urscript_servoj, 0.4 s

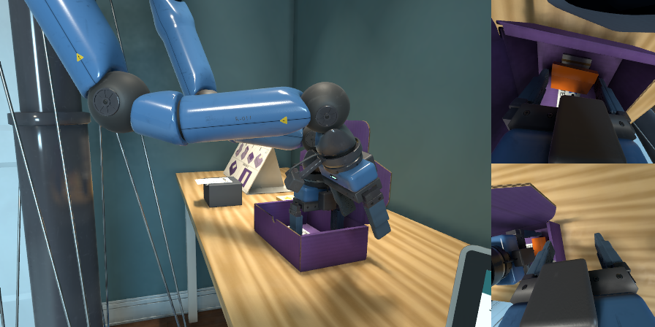R joints -13 21 74 20 -73 -28, 619 -16 120, 29 41 -87, 64 -75 -14, 80. L joints -16 18 67 0 -85 -34, 526 87 28, 1 0 -100, -76 -65 0, 91. Torso joints 762. Base. Camera 614 -622 309, -33 93 -16, 94 34 0
servoj([-0.2266, 0.3729, 1.2880, 0.3528, -1.2683, -0.4807]) # right
rq_move(39) # right
servoj([-0.2813, 0.3205, 1.1731, -0.0008, -1.4880, -0.5860]) # left
rq_move(9) # left
set_torso([0.762])
set_base([0.000, 0.000, 0.0000])

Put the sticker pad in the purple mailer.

servoj([-0.2267, 0.3723, 1.2893, 0.3527, -1.2687, -0.4805]) # right
servoj([-0.2812, 0.3119, 1.2356, -0.0008, -1.5417, -0.5863]) # left
set_base([0.000, 0.000, -0.0006])
